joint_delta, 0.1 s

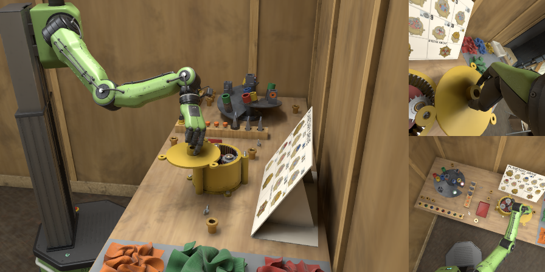R joints 35 46 67 -98 51, 478 -626 199, -21 -3 -98, 15 -99 0, 21, tips 16 22 124, 16 71 126, 6 45 63, -10 43 55. Torso joints 739. Base. Camera 304 -1729 782, 17 88 -44, 98 -20 -2

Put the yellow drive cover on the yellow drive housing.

R507490528493465485t502529491i504470489m500500500r500500500 B500500500
